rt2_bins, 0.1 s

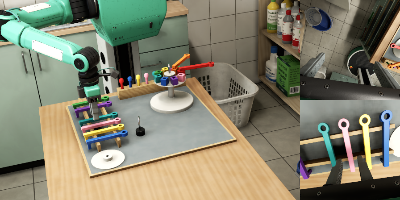R 603 -386 954, 1 -1 -100, 99 -15 1, 33. L 569 347 1239, 0 0 -100, 0 -100 0, 110. Base. Camera 2109 -820 1794, -81 35 -46, 44 89 -9

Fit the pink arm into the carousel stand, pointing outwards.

0 128 128 128 128 128 128 179 128 128 128 128 128 128 0 128 128 128
